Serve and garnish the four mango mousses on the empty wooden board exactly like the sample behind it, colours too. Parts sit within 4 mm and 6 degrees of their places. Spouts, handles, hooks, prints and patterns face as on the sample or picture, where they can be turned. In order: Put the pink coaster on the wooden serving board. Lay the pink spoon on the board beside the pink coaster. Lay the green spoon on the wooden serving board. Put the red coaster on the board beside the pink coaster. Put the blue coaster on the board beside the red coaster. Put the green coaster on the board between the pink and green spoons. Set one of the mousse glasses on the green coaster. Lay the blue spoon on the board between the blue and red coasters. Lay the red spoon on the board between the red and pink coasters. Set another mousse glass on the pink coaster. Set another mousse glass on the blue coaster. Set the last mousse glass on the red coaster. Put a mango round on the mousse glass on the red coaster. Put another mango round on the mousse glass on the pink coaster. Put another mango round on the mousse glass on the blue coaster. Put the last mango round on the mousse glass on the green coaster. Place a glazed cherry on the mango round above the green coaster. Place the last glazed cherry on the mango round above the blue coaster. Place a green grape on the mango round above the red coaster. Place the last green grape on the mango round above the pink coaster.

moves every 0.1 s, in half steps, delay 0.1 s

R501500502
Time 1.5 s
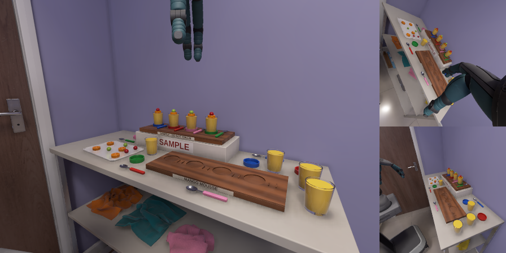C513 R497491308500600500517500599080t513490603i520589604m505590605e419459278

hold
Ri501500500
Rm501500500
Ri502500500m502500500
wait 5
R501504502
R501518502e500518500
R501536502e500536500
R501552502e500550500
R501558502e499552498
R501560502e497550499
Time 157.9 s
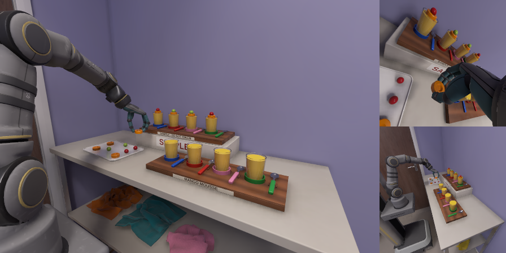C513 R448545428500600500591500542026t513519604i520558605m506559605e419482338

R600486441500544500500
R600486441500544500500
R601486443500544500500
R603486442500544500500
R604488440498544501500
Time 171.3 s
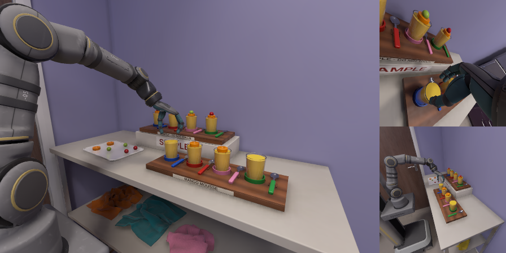C513 R478542413500600500599500512048t512509605i520570605m506570606e423481335

R421510553501454502500
R421510553500454500500
R421510551500454500500
R423508553500454500500
R423508553501454502500
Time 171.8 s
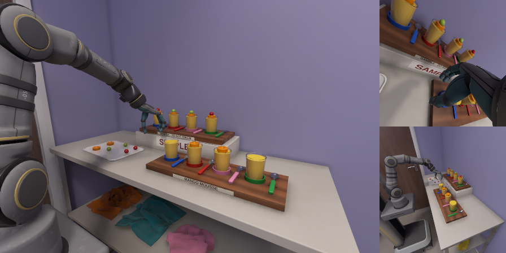C513 R460545425500600500588500547048t512509605i520570605m506570606e421481335

R421510553501452502500
R421510553501452502500
R419510554500454500500
R418510555500454500500
R414510558502454499500
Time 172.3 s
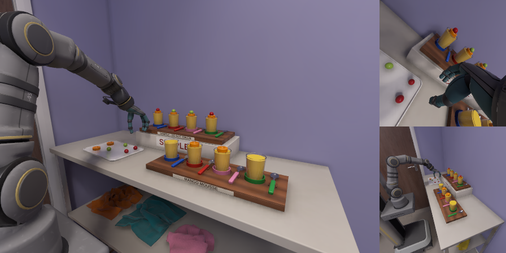C513 R442547437500600500565500576048t512509605i520570605m506570606e419482339

R413510559503454501500
R409512560501454502500e488520543
R406512563501454502500e488526549
R401518567501454502500e488534555
R399526568501454502500
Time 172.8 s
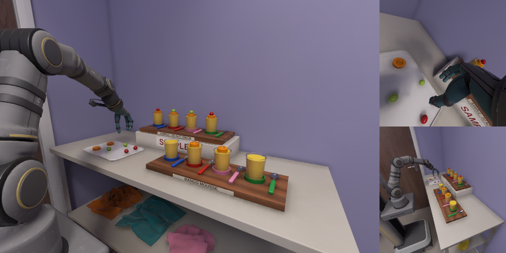C513 R421549450500600500534500594048t512509605i520570605m506570606e417486348

R403542566501458502500
R411554559502464499500
R436558542503478501500
R464552523
R488534508501498502500
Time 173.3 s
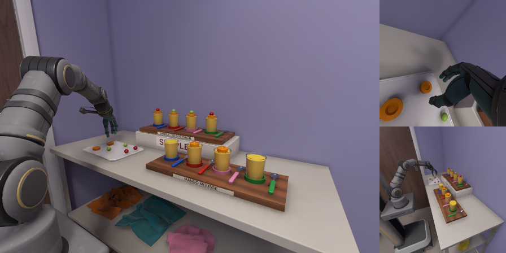C513 R400559464500600500505500600048t512509605i520570605m506570606e414497362

hold
hold
R502498499
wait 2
R502506499t501504500i500499500m500498500
R504514499501498497500t501508499i500497500m499496499
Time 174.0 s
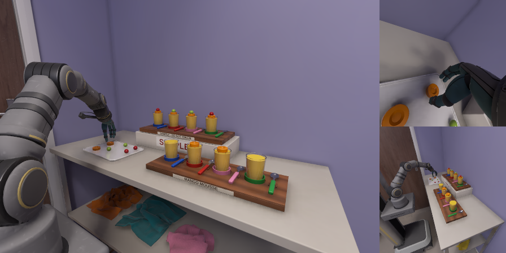C513 R399563465500600500504500600048t512509605i520570605m506570606e414499364

R504524499t500503500i500499500m500499500
R504526499t500499500i500499500
R502524499m500501500
R502516499
R501508497
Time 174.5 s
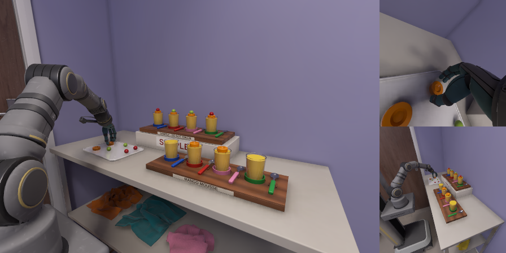C513 R399569466501600500503500600044t513512605i520568605m506568605e413500365

hold
R502500499
hold
hold
R502498499499500503500t500503500i500497500m500497500
Rt500505500i500495500m500495500
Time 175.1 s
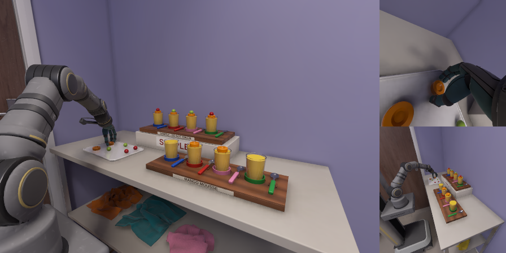C513 R399569465501600500503500600044t513511605i520568605m505568605e413500365

Rt500505500i500495500
Rt500505500i500495500m500495500
Rt500504500i500495500m500495500
Rt500504500i500495500m500495500
R502496499t500504500i500495500m500495500
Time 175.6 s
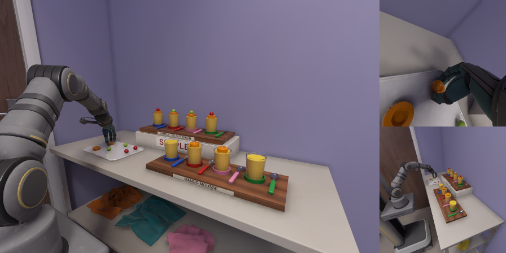C513 R399569465500600500503500600031t513517605i520561605m505561605e414500365

R504492499t500500499i500495500m500499500
R510472492t500504499i500499499m500499499
R524452483t500508498i500498499m500498499
R549436466500496500500
R576432450500490500500
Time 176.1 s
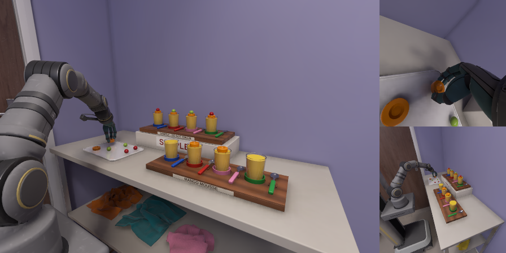C513 R401564464500600500503500600028t513519604i520559605m505559605e415498363

R596440436500484500500t501506499m500497499
R606450428498482501500
R609460425498480501500
R611466425498478501500
R611470425500476500500
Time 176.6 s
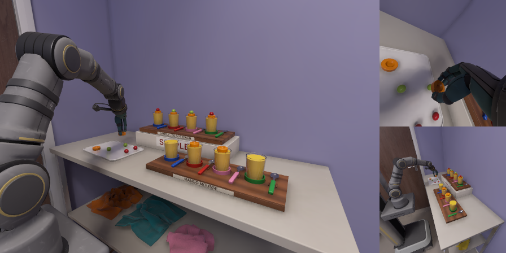C513 R423552449500600500490500600027t513519604i520559605m505559605e426487349

R611472425500476500500
R611472425500476500500
R611474425498474501500
R613472424498474501500
R613474424498476501500
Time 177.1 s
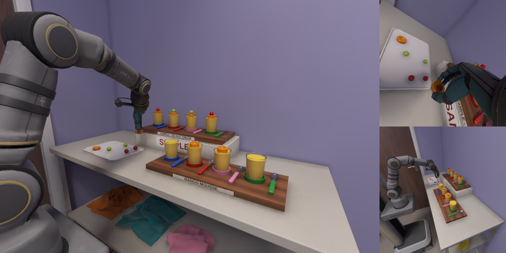C513 R447546432500600500472500596027t513519604i520559605m505559605e433482336

R613474424500478500500
R612478426500480500500
R610486427500482500500
R603494432500484500500
R580508444
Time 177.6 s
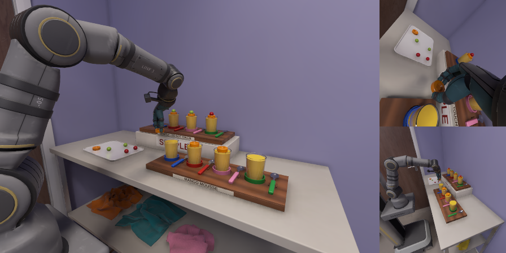C513 R472541415499600500457499590027t513519604i520559605m505559605e439483332

R553518464498494501500
R526518482
R511510494
R504502499499500498500
hold
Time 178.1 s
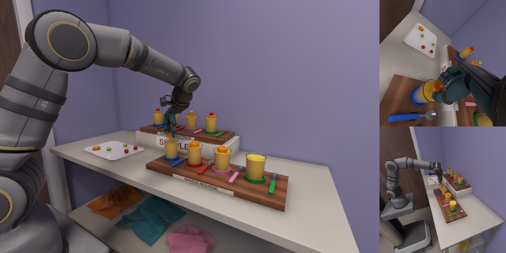C513 R481544409499600500453500588027t513519604i520559605m505559605e444484331

R500500500
hold
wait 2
R500504500
R500510500
R500518500i499497500
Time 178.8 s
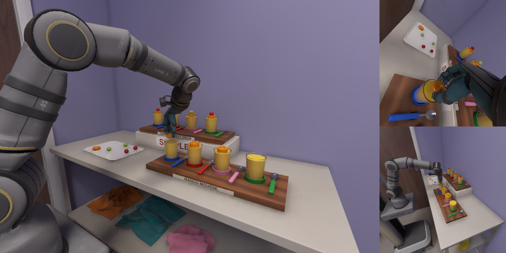C513 R481544409500600500453500588027t513519604i520559605m505559605e444484331

R500520500
R500518500
R500512500
hold
hold
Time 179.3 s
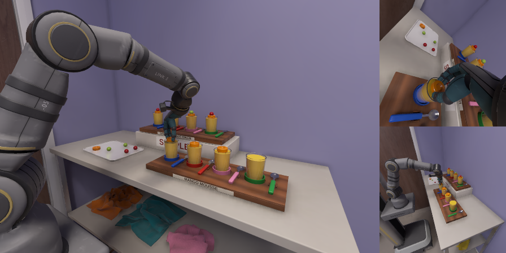C513 R481548409500600500453500588027t513519604i520559606m505559605e444485331

hold
Rt500504500m500498500
R500500500502500499500t500501500i500499500m500499500
Rt500499500i500501500m500501500
Rt500499500i500502500m500502500
Rt500498500i500502500m500502500
